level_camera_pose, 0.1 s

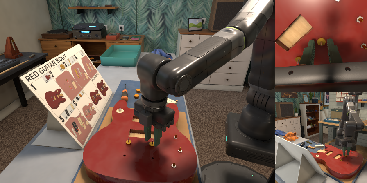R 45 388 424, 0 100 0, 73 0 -69, 25. Camera 471, 0 47 88, 100 0 0
R511597356500600500573500431025

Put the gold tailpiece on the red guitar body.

R512590362502600502574500433025
